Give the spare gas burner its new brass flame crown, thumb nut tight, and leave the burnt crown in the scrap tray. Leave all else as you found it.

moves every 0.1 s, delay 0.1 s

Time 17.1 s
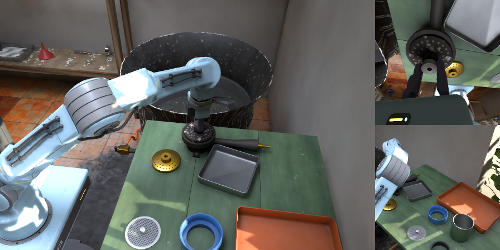C541 R508663432500600500525500403028e452595375

R499500500500500500509
hold
hold
R498500500500510500500
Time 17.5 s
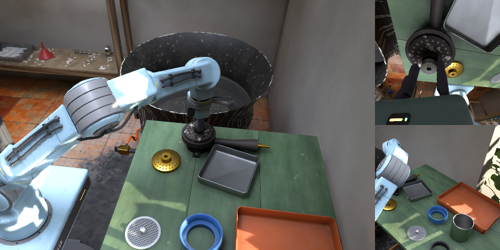C541 R508663432500600500525500403038e452595374

R496499498500529500500
R494499498500543500500
R493500499500548500500
R493500501500548500500e493492504
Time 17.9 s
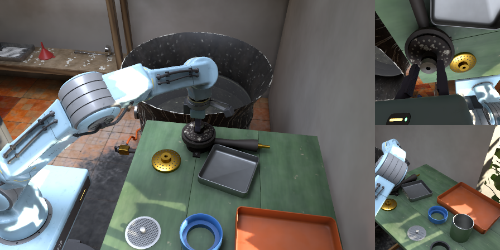C541 R506662432500600500478500402038e450593376

R494499504500548500500
R494500505500548500500
R495500506500549499500
R496500507500551499500
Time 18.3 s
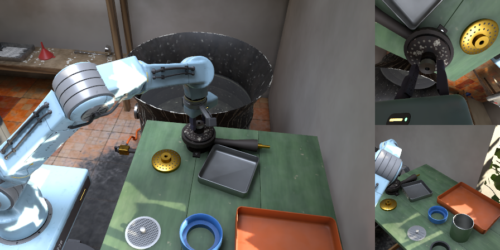C541 R503662433500600500419500442038e447589379

R498500508500551500500
R499500508500551500500
R501500508500552500500e497499513
R503500508500551500500e499500513
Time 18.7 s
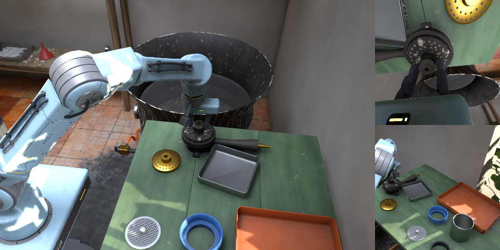C541 R502662437500600500401500515038e444587385

R504501507500552500500e498500515
R505500506499554500500e498500515
R506499505499554500500
R508500504500554500500
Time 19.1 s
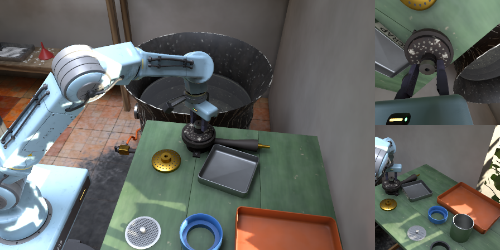C541 R504662439500600500443500582038e443587391

R508500503500554499500
R509501501500556499500
R508500499500556500500
R508500497500556500500
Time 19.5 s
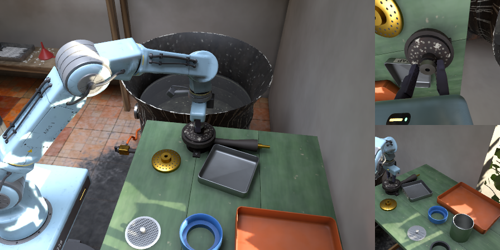C541 R508663441500600500522500597038e442587397

R507500496500555500500
R506500494500556500500
R505500492500556500500e498501506
R503500492500555499500e497499505
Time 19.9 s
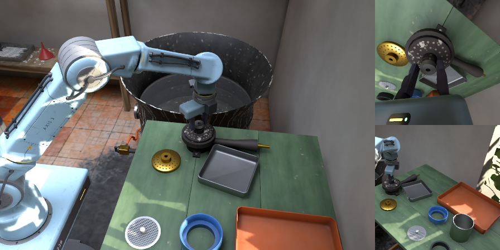C541 R511662438500600500593500538038e441588403

R501500492500555499500
R499500492500556500500
R498500491500556500500
R496500492500555500500
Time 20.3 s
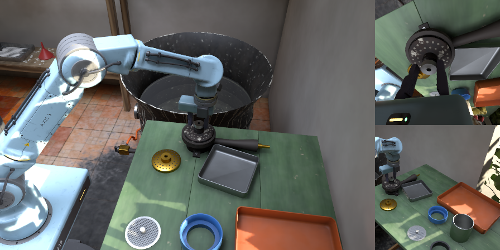C541 R511663435500600500594500466038e439587406

R494500494500556499500
R493500495500556499500
R493500496500553500500
R494499497500543500500
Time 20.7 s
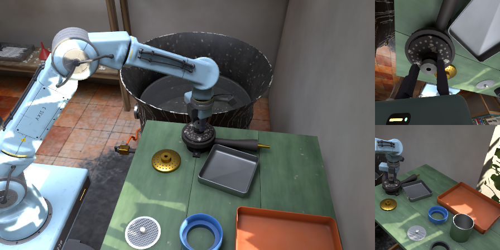C541 R508663432500600500537500407038e435586411

R495500499499532500500e490501518
R497500501500519500500e492503519
R499501504500510500462
hold
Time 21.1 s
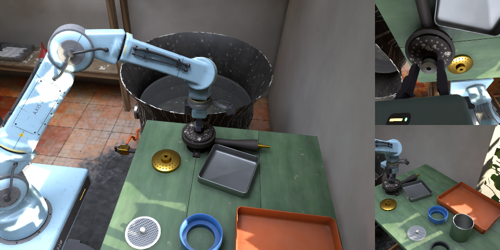C541 R507663432500600500494500400038e431586418

R499500501
hold
R499500500500500500500
hold
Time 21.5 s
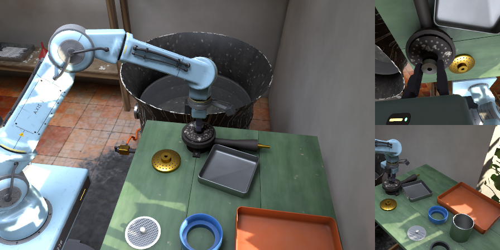C541 R507663433500600500494500400028e431586418

hold
hold
R502500501500482500500e500502503
R504500501500464500500
R505500502500451500500
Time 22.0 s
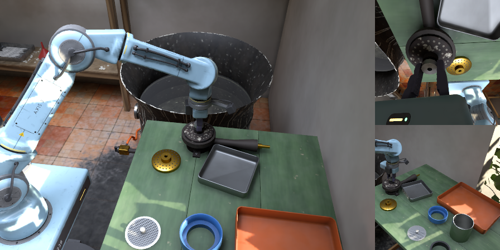C541 R507663433500600500511500401028e431587419

R505500504500445500500
R505500505500443501500
R504500506500442501500
R502500507500442501500
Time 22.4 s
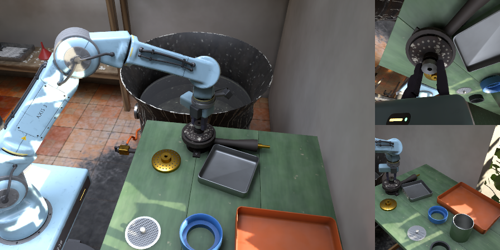C541 R510663434500600500586500449028e435587413

R501500508500442501500
R499500508500442501500
R498500508500442501500
R496500507500442502500
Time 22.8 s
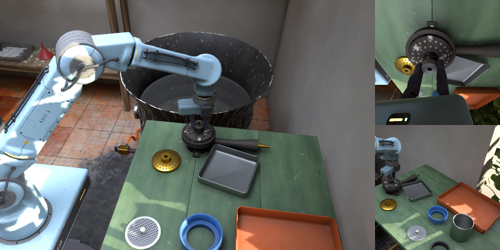C541 R511662437501600500597499524028e437587409

R495500507500443502500
R493500506500443501500
R492500504499442501500
R492500503499443501500
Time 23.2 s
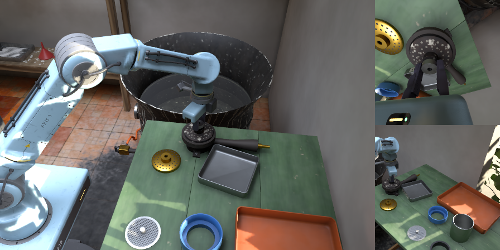C541 R509662439501600500544499590028e439587404

R492500501499445501500
R492500500499445501500
R492500498499446501500
R493500497500446501500
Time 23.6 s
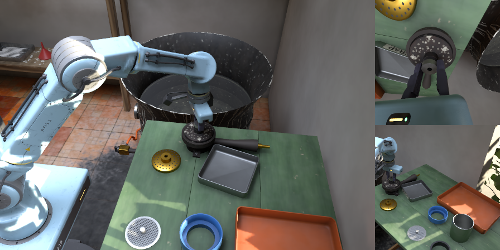C541 R506662439500600500463500593028e440586399

R493500496500445501500
R495500495500446500500
R496500494500447501500
R497500494499447501500
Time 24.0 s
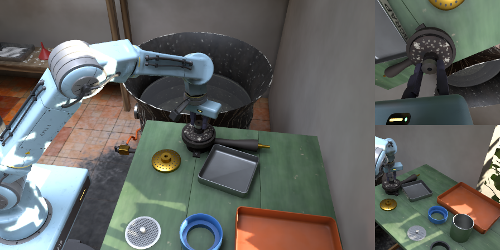C541 R504662437500600500404500527028e441585391

R498500493500447500500
R500500493500448501500
R501500494500448501500e508506484
R502500494500448501500e509507484
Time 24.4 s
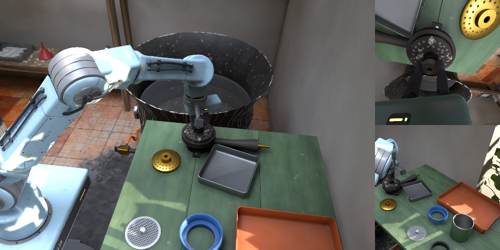C541 R504662434500600500409500459028e443586387

R503500495500448501500e509507487
R504500496500450501500e509508489
R504500498500450501500e509509490
R505500499499449501500e514514486
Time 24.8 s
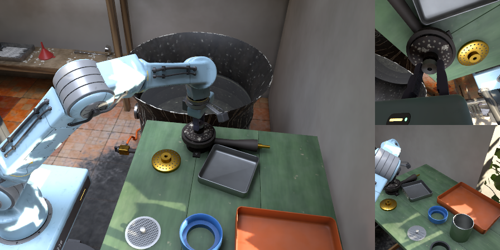C541 R506662432500600500463500407028e446589380

R504500500499456501500e517518482
R503500500500468500500e513515487
R502500501500480500500
R500500500500491501500
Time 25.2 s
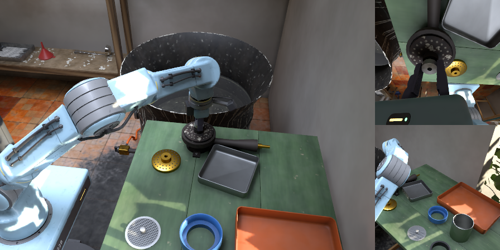C541 R508662432500600500520500402028e452595374

hold
R499500500
hold
R499500500500500500510
hold
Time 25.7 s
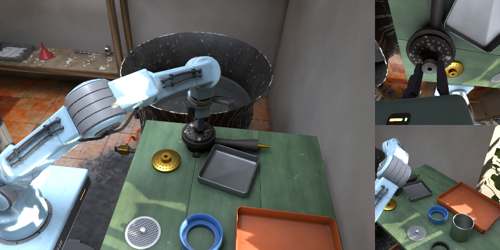C541 R508662432500600500525500403028e452596374

hold
hold
R498500500500512500500
R496500498500531500500
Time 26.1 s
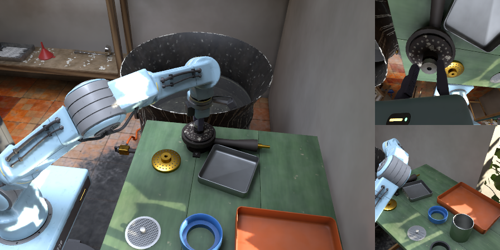C541 R508662432500600500518500402038e452595374

R493499498500544500500e489488506
R493499499500548500500e487485511
R493500502500550500500
R494500504500549500500
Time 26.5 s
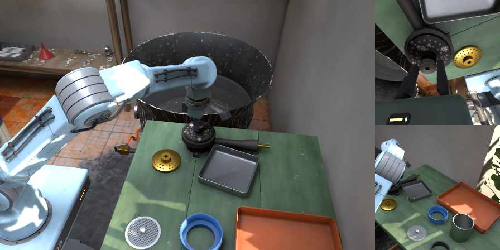C541 R505662432500600500459500409038e448591377

R494500504500549500500
R495500506500550500500
R497499507500551499500
R498500508500551499500
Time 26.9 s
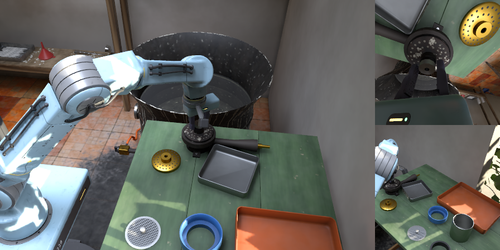C541 R503662435500600500404500471038e444587383

R499500508500550500500
R501500508500551500500
R503500508500553500500
R504500508500553500500e499502514
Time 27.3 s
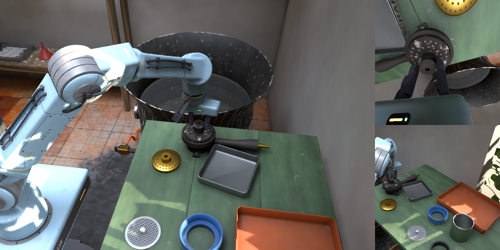C541 R503662438500600500407500538038e442586388

R505500506499553500500e500503513
R506500505499554500500
R508500504500555500500
R509501502500555500500
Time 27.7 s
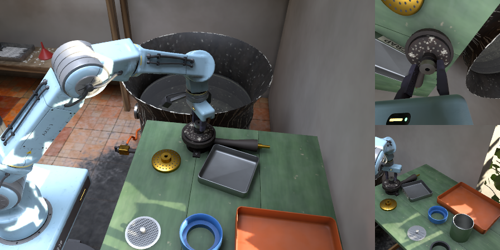C541 R505662440500600500464500593038e442586395

R509501500500556499500
R508500499500556499500
R508499497500556500500
R507500494500556500500
